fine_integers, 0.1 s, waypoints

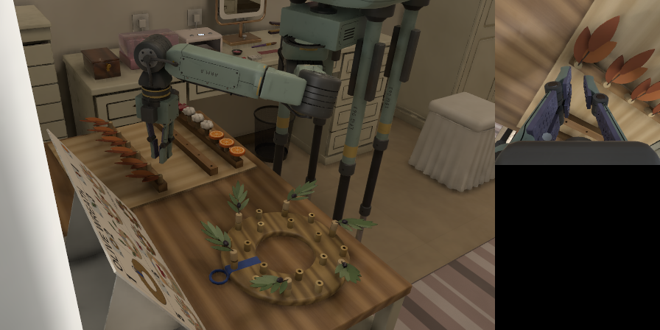R 715 -54 113, 0 1 -100, 38 -93 -1, 17. Base. Camera 1293 722 672, -65 -55 -52, -67 74 5
71520,-5391,11280,-30757,-6040,13,1684,0,0,0

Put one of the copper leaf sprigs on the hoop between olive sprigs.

71566,-5505,5201,-30809,-6038,-24,2387,1,3,-1
